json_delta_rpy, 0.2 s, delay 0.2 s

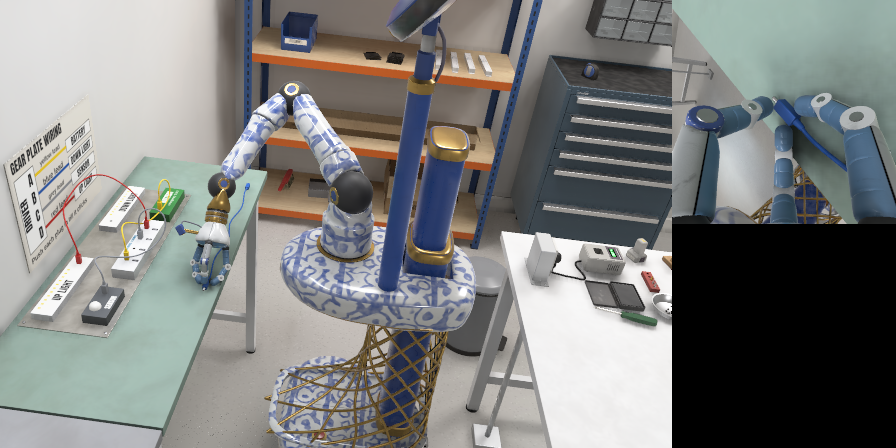R 408 158 869, 0 69 -73, 0 -73 -69, 24, tips 0 -20 146, 17 9 146, -17 10 146. Base. Camera 44 1389 1895, 3 -84 -55, -99 -9 9

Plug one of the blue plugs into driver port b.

{"arm": {"position": {"x": -0.3, "y": -0.2, "z": -0.4}, "grip": 0.11, "thumb": {"thumb_x": 0.0, "thumb_y": 2.0, "thumb_z": 1.0}, "index": {"index_x": -2.0, "index_y": -0.4, "index_z": 0.6}, "middle": {"middle_x": 1.4, "middle_y": -0.3, "middle_z": 0.5}}}
